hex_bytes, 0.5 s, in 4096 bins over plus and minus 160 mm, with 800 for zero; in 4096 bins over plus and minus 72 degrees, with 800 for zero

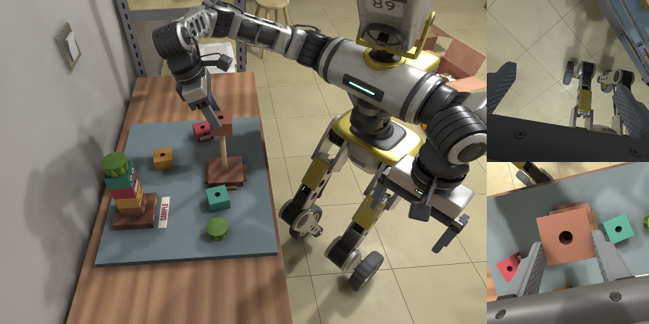R -79 508 637, 34 94 3, 7 0 -100, 52. L 278 512 330, 0 100 0, -66 0 75, 110. Camera 742, -2 73 69, 100 2 0

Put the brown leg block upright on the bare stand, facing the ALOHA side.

6D77F6B227F58057FB9E1800800800800800800000
